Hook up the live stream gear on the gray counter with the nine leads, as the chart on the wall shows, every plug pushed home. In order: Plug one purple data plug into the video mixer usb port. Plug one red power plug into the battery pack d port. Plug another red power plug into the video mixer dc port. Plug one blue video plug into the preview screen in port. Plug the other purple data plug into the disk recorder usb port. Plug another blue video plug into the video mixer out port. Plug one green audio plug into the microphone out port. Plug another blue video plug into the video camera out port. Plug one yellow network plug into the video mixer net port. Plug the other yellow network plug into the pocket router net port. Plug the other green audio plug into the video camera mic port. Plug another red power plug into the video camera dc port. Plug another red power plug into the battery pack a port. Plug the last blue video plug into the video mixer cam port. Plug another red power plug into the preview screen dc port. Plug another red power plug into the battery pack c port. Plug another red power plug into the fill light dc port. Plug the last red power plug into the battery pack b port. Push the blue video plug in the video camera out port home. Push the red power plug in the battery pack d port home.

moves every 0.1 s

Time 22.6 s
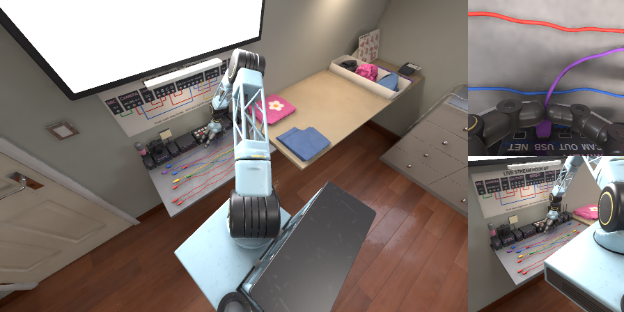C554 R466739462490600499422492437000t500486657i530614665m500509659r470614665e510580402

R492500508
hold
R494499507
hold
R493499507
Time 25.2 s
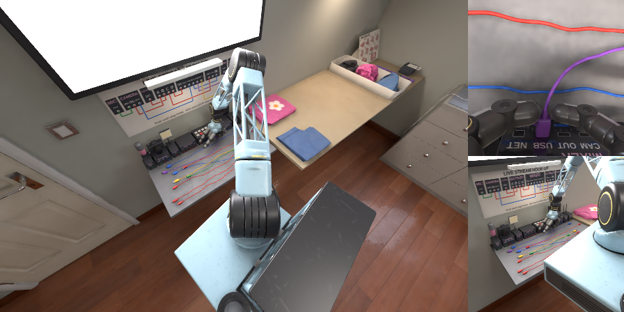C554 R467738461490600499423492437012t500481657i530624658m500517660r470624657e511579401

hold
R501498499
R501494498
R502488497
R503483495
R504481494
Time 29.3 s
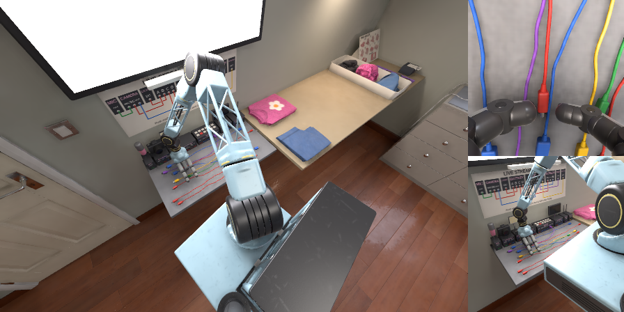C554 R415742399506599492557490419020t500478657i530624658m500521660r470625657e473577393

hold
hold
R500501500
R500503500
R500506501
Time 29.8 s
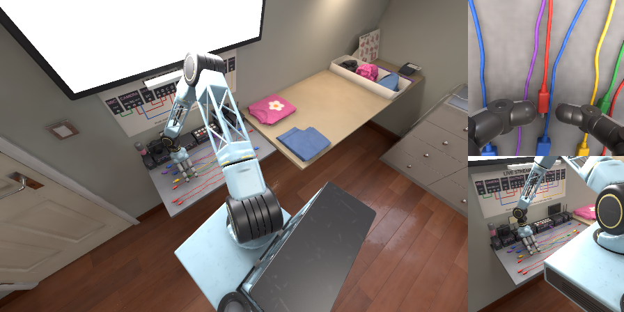C554 R415742399506599492557490419020t500478657i530624658m500521660r470625657e473577393

R500506501
R501506500
R501505499
hold
R500501500
R500500500t500500501
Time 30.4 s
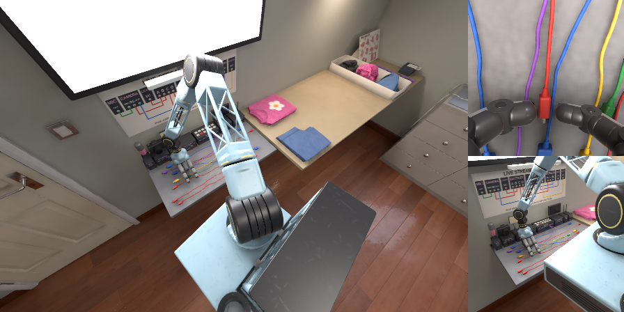C554 R415745400506599492557490419019t500478657i530624658m500521660r470625657e472579393

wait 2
Rt500499501
Rt500499501
hold
Rt500503501i500501499m500497500
R500500499t500505500m500495500
Rm500495500
Rt500504500m500495500
Rt500503500m500495500
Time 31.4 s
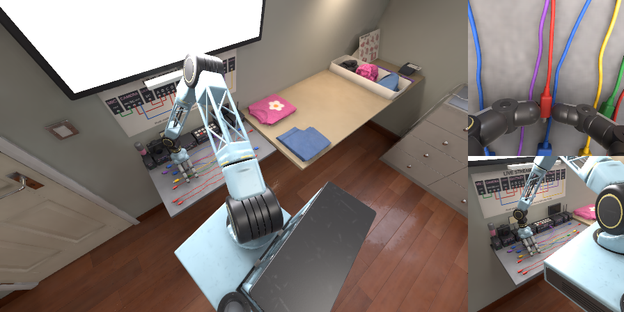C554 R415744399506599492557490419010t500482658i530623659m500515660r470625657e472578393

Rt500499500m500495500
Rt500501499m500497498r500499501
Rt500503498i500498501m500493496r500494505
Rt500506497i500494505m500491494r500493506
Ri500491507m500491495r500492506
Ri500493505r500492506
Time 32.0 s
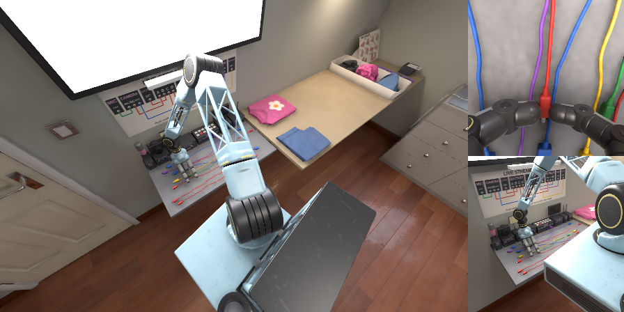C554 R415744399506599492557490419007t500482657i530615665m500513659r470618662e472578393

Ri500495504r500492506
Ri500498501r500492505
Rr500492505
Rr500492505
Ri500496502r500492505
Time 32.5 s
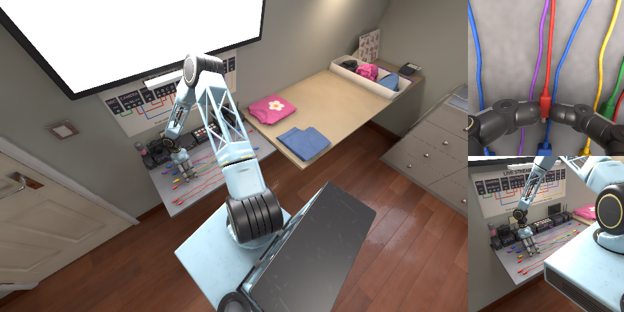C554 R415744399506599492557490419007t500483657i530608670m500513659r470607670e472578393

Ri500494504r500492505
Ri500493504r500492504
hold
hold
Ri500497501r500496501
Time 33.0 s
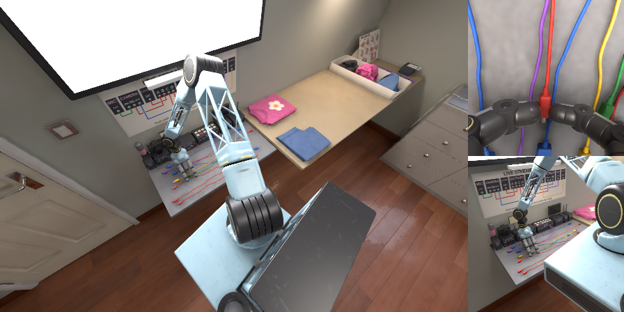C554 R415744399506599492557490419007t500483657i530602673m500513659r470597675e472578393

hold
R504496497500499500500i500496502
R509491493501497500500i500495502r500499501
R515491488501494501500
R520496483500491501500
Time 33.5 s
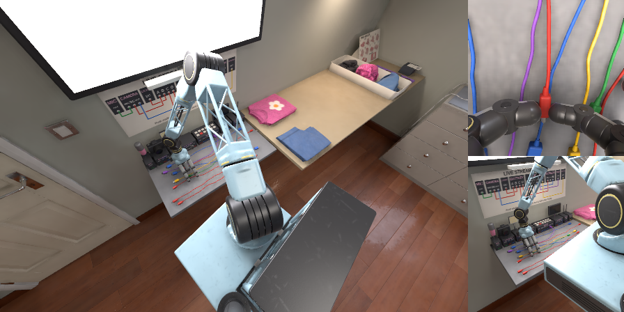C554 R418742397506600493561490421007t500483657i530596676m500513659r470595676e473575392

R519505484500492500500i500498501
R513510488500494500500
R506509494
R503504498
hold
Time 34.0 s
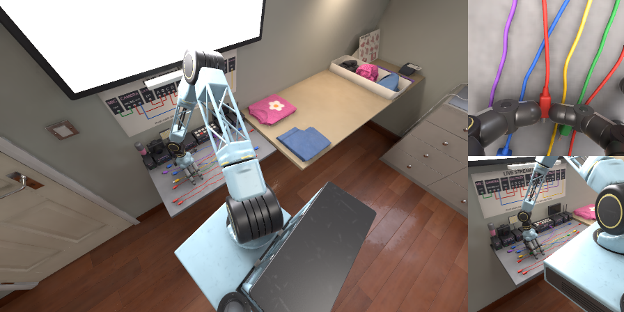C554 R424745392507600493567490427007t500483657i530595676m500513659r470595676e473574392

hold
R500500500500500500500
hold
hold
hold
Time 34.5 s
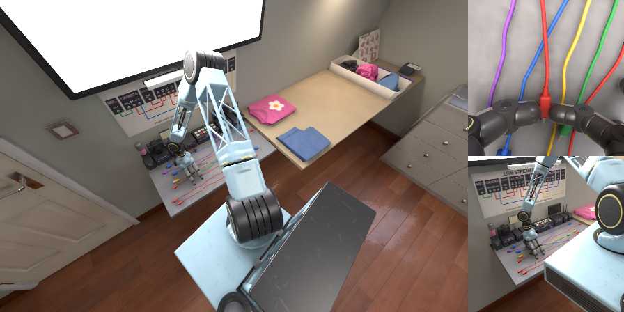C554 R424745392507599492567490427007t500483657i530595676m500513659r470595676e474574392

Rm500492496
Rt500502499m500496498
Rt500499500m500499500
Rm500501500
Rt500499500
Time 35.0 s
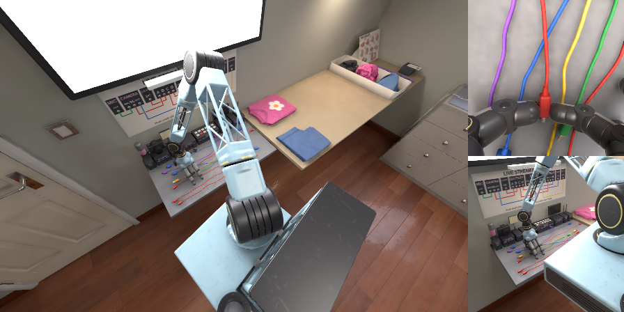C554 R424744392507599492567490427010t500481658i530595676m500514660r470595676e474574392

Rt500499500m500501500
Rt500498500m500502500
Rt500494500i500504498m500506500r500504498
Ri500513493m500506500r500516492
Rt500497500i500519489r500517491
Ri500521487m500502500r500518489
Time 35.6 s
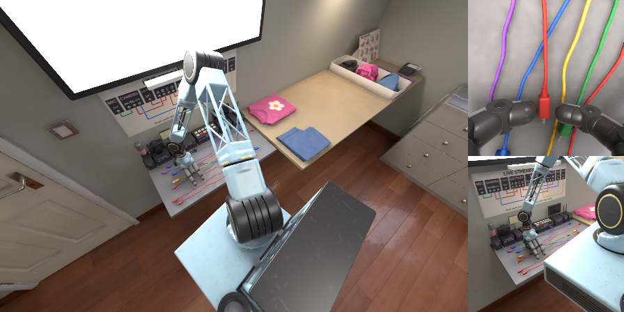C554 R424745392507599493567490427020t500476657i530608669m500520660r470609669e474574392

Rt500501500i500518487r500513491
Ri500512491r500512491
R503500502501500501500i500507494r500509492
R508500507503499503500
R511500510r500504496
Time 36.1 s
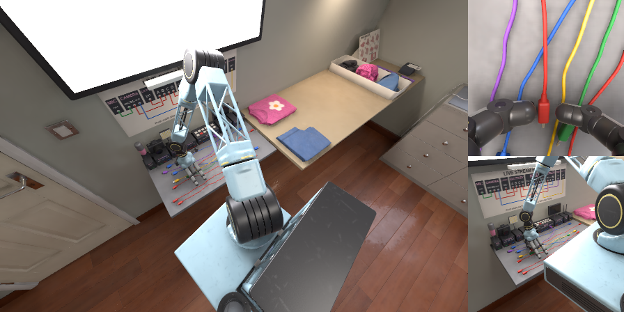C554 R426745394504600495568493427020t500477657i530624658m500521660r470620661e474573391

R512499511502500501500i500501499
R509500509r500505496
Rr500505496
hold
Rr500501499
